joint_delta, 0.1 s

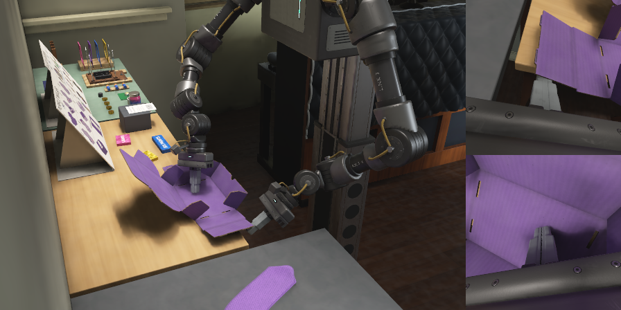R joints 42 13 -89 75 -36 -33 90, 442 7 798, 18 35 -92, 59 -78 -18, 0. L joints -7 35 -64 92 45 -23 40, 360 266 792, 80 -5 -59, -2 -100 5, 0. Torso joints 929. Base. Camera 832 1291 1650, -33 -81 -48, -92 38 -1

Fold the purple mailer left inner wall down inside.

R497493496479507511491505 L526591507614361430584500 B500500500
